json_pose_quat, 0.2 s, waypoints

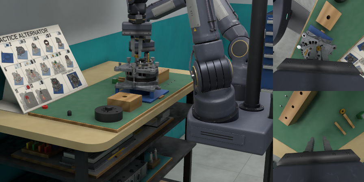R 547 -243 62, 0 0 -100, 65 76 0, 30. L 416 61 191, 0 1 -100, 89 46 0, 15. Base. Camera -387 1596 547, 44 -85 -28, -89 -46 1
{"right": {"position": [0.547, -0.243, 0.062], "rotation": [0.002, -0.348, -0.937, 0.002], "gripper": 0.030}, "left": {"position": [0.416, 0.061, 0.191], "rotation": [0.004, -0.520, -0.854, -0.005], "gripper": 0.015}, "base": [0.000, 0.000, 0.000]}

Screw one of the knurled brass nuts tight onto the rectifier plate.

{"right": {"position": [0.547, -0.244, 0.062]}, "left": {"position": [0.411, 0.040, 0.184], "rotation": [0.002, -0.464, -0.886, -0.002], "gripper": 0.000}}
